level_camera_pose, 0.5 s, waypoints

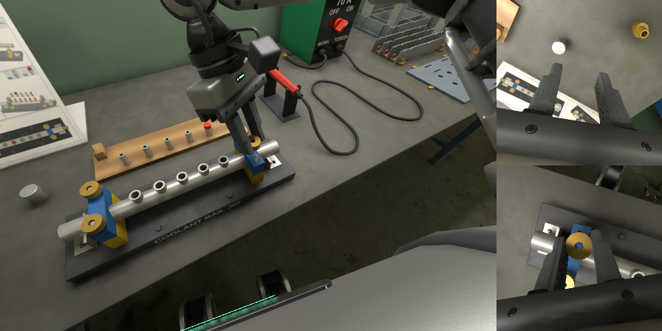R 6 251 237, 33 92 -21, -53 0 -84, 26. L -413 170 134, -8 99 6, -62 0 -78, 37. Base. Head -17 54. Camera 387, 0 80 59, 100 0 0
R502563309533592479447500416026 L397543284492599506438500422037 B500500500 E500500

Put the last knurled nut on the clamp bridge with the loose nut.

R503565308533592479446500416000
